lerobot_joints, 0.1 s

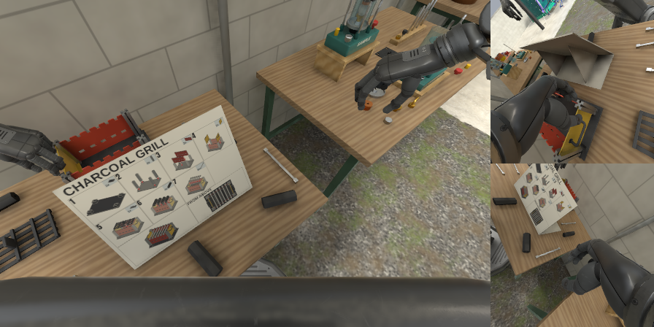R joints 106 69 -104 96 124 -65 -51, 440 -300 1103, 0 0 -100, 32 95 0, 40, tips 15 19 124, 23 74 126, 7 74 125, -10 41 67, -21 39 60. L joints 88 81 -105 71 131 -85 -109, 343 515 975, -1 1 -100, 4 100 1, 36, tips 15 -21 125, 24 -72 126, 7 -73 126, -10 -40 66, -21 -39 59. Torso joints 381. Base. Head 0 58. Camera 60 1 1458, 53 0 -85, 0 -100 0
{"right_j1.pos": 105.9, "right_j2.pos": 69.2, "right_j3.pos": -103.9, "right_j4.pos": 96.5, "right_j5.pos": 123.8, "right_j6.pos": -65.0, "right_j7.pos": -51.2, "right_grip.pos": 42, "right_thumb_x.pos": 15.0, "right_thumb_y.pos": 19.3, "right_thumb_z.pos": 124.5, "right_index_x.pos": 23.5, "right_index_y.pos": 74.4, "right_index_z.pos": 125.7, "right_middle_x.pos": 6.8, "right_middle_y.pos": 74.0, "right_middle_z.pos": 125.2, "right_ring_x.pos": -9.9, "right_ring_y.pos": 40.7, "right_ring_z.pos": 66.5, "right_little_x.pos": -21.0, "right_little_y.pos": 39.5, "right_little_z.pos": 59.5, "left_j1.pos": 87.9, "left_j2.pos": 80.9, "left_j3.pos": -104.9, "left_j4.pos": 71.0, "left_j5.pos": 131.0, "left_j6.pos": -84.7, "left_j7.pos": -109.5, "left_grip.pos": 38, "left_thumb_x.pos": 14.6, "left_thumb_y.pos": -21.0, "left_thumb_z.pos": 125.0, "left_index_x.pos": 24.0, "left_index_y.pos": -72.1, "left_index_z.pos": 125.8, "left_middle_x.pos": 6.7, "left_middle_y.pos": -72.6, "left_middle_z.pos": 125.5, "left_ring_x.pos": -10.1, "left_ring_y.pos": -39.9, "left_ring_z.pos": 66.1, "left_little_x.pos": -21.0, "left_little_y.pos": -39.3, "left_little_z.pos": 59.3, "t1.pos": 380.6, "forward.pos": 0.0, "left.pos": 0.0, "turn_left.pos": 0.0, "pan.pos": 0.1, "tilt.pos": 58.1}

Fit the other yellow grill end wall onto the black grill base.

{"right_j1.pos": 106.0, "right_j2.pos": 69.3, "right_j3.pos": -103.9, "right_j4.pos": 96.7, "right_j5.pos": 123.7, "right_j6.pos": -65.0, "right_j7.pos": -51.1, "right_grip.pos": 41, "right_thumb_x.pos": 15.1, "right_thumb_y.pos": 19.4, "right_thumb_z.pos": 124.5, "right_index_x.pos": 23.5, "right_index_y.pos": 74.5, "right_index_z.pos": 125.6, "right_middle_x.pos": 6.8, "right_middle_y.pos": 74.1, "right_middle_z.pos": 125.1, "right_ring_x.pos": -9.9, "right_ring_y.pos": 40.6, "right_ring_z.pos": 65.9, "right_little_x.pos": -21.2, "right_little_y.pos": 39.5, "right_little_z.pos": 59.3, "left_j1.pos": 87.9, "left_j2.pos": 81.0, "left_j3.pos": -104.9, "left_j4.pos": 71.1, "left_j5.pos": 131.0, "left_j6.pos": -84.7, "left_j7.pos": -109.5, "left_grip.pos": 38, "left_thumb_x.pos": 14.8, "left_thumb_y.pos": -21.0, "left_thumb_z.pos": 125.1, "left_index_x.pos": 24.0, "left_index_y.pos": -72.0, "left_index_z.pos": 125.8, "left_middle_x.pos": 6.6, "left_middle_y.pos": -72.7, "left_middle_z.pos": 125.5, "left_ring_x.pos": -10.2, "left_ring_y.pos": -39.8, "left_ring_z.pos": 66.0, "left_little_x.pos": -20.8, "left_little_y.pos": -39.4, "left_little_z.pos": 59.2, "t1.pos": 380.6, "forward.pos": -2.3, "left.pos": 1.3, "turn_left.pos": 0.0, "pan.pos": 0.1, "tilt.pos": 58.0}
